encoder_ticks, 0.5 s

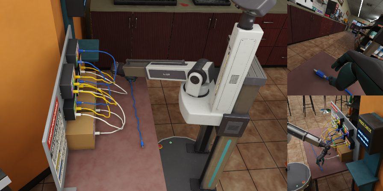R joints 28 70 165 -40 -95 148, 475 -386 809, -3 -31 -95, -96 -25 12, 23, tips 15 28 122, 24 67 123, 6 67 123, -9 32 79, -18 32 70. Torso joints 707. Base. Camera 389 1241 2095, -1 -75 -66, -100 -4 6
2364,2840,165,1595,967,3731,23,15,28,122,24,67,123,6,67,123,-9,32,79,-18,32,70,707,0,0,2048

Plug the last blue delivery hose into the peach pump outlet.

2385,2827,198,1600,970,3753,24,15,28,122,24,67,123,6,66,123,-9,32,78,-18,33,71,707,0,0,2048
